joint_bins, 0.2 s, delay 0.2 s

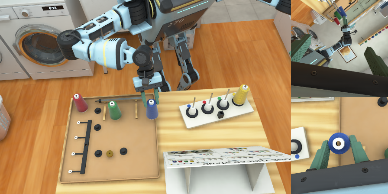R joints 130 81 -98 135 -114 79 67, 456 -370 155, 48 -11 -87, -20 -98 1, 41. L joints 115 28 -57 41 134 -104 51, 616 184 317, -27 -89 -38, 50 -46 73, 110. Torso joints 386. Base. Camera 954 -587 1008, -52 20 -83, 44 89 -6

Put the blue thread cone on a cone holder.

142 101 131 129 142 141 153 72 129 128 128 128 128 128 129 255 126 128 128 128
